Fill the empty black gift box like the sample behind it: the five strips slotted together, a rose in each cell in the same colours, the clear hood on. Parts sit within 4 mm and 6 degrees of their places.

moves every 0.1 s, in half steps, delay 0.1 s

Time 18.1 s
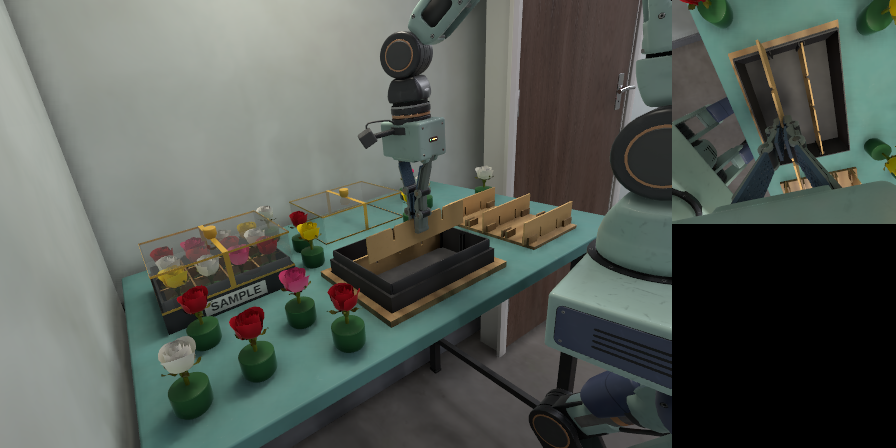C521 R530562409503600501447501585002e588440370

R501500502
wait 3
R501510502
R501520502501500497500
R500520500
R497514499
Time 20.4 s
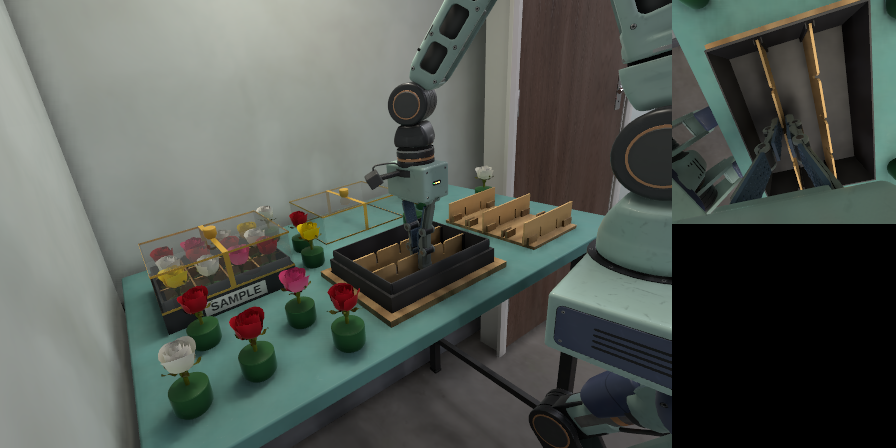C521 R531580409501600500447501585022e579444381

hold
hold
R500480500
R500458500
R501432502
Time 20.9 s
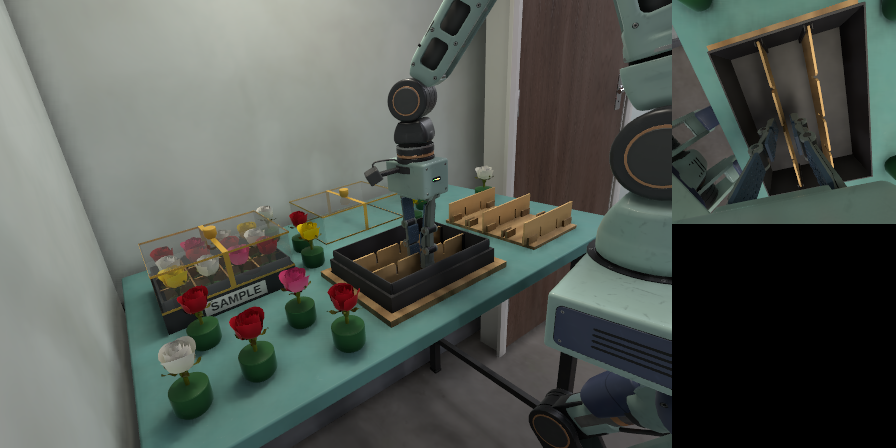C521 R531576409501600500447500585024e582443378

R505416507
R518420527
R534436552
R545462571
R553484581
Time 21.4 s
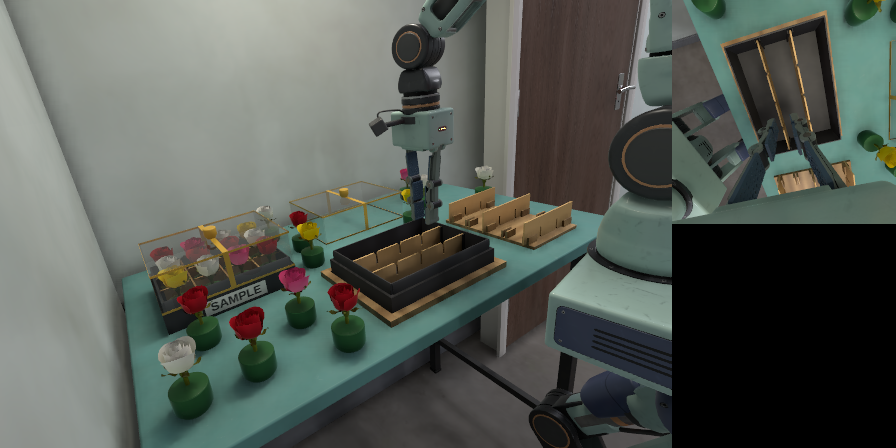C521 R537558418500600500447500585024e591440370

R557498588
R557504586
R557506586
R557504586502500499500
R556504584
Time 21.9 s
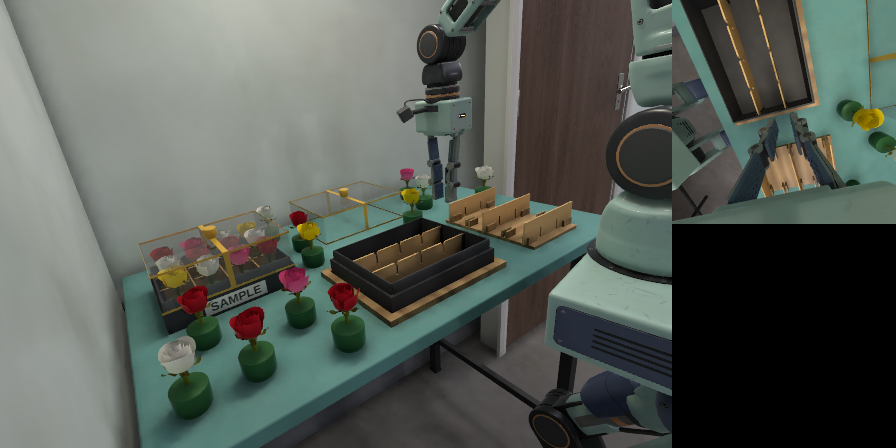C521 R553558442500600499447501585024e590441379

R557506586
R557506588
R557506586
R557504586
R556506584
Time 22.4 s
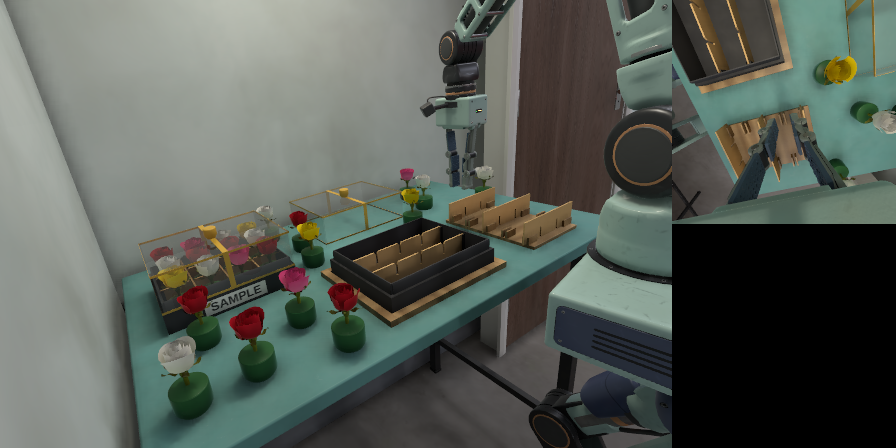C521 R569560465500600499447501585024e590445393

R553514581
R548524572503500501500
R530530547
R515530522
R505520507
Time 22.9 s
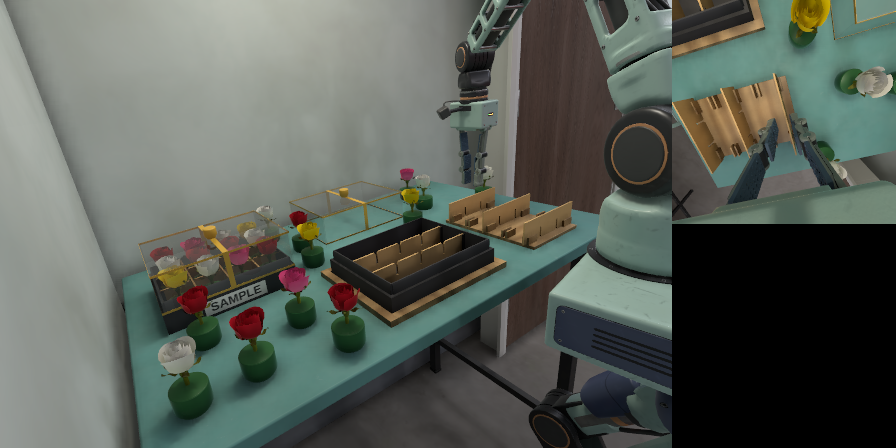C521 R579566480499600499447500585024e591451406

R501508502
hold
hold
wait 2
R499500498
hold
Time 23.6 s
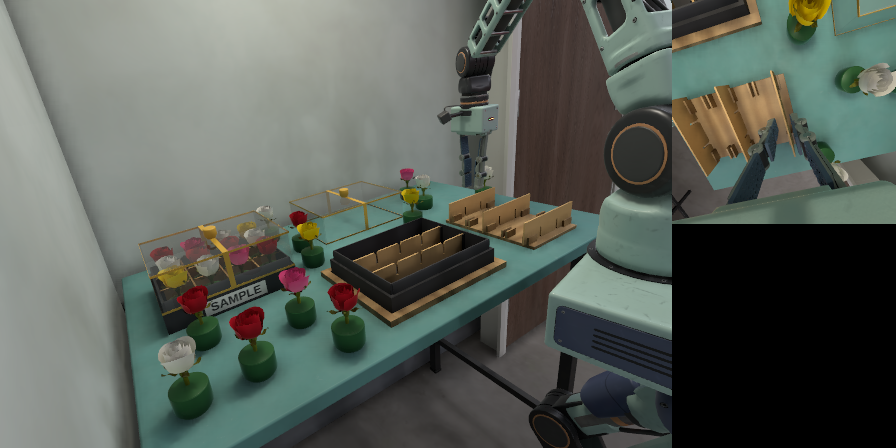C521 R579567480500600500447500585024e591451406

hold
hold
R501518502501500497500
R501538504
R501546502
R503542501
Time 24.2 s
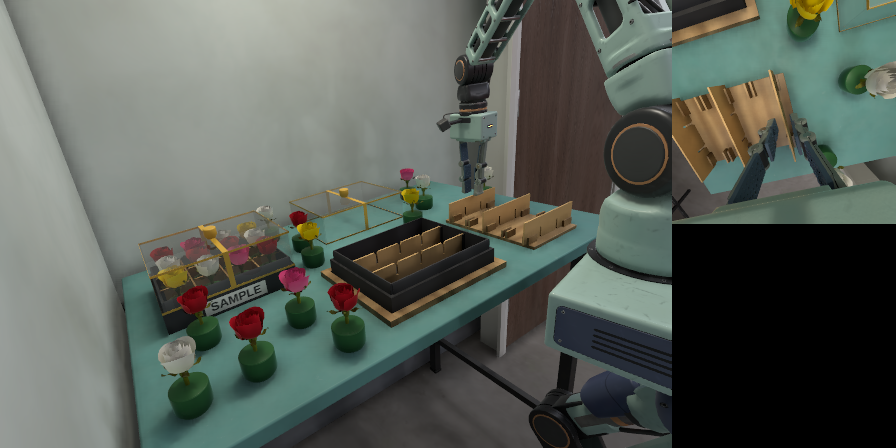C521 R579573480501600500446500584024e590453409

R502534499
R500526500
R500514500
hold
hold
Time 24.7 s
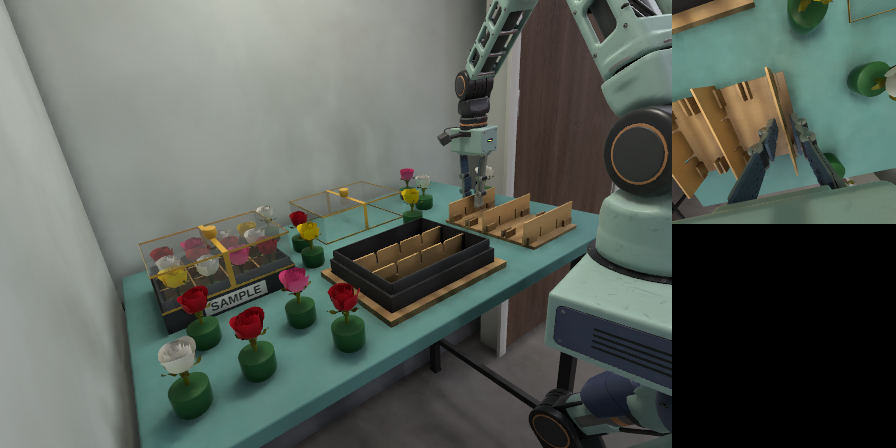C521 R579579480501600500447500584024e590455412

R500498500500502500476
hold
hold
hold
hold
hold
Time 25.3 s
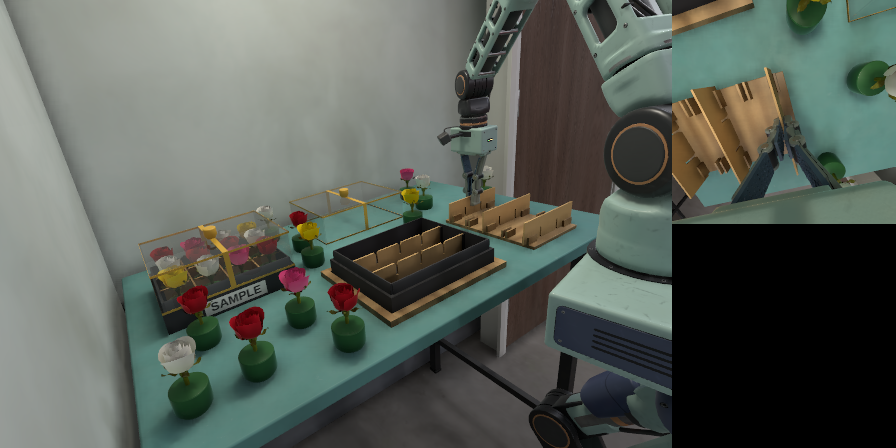C521 R579579480501600500447500585002e590455412

hold
hold
R500480500
R500458500
R496438495500504500500
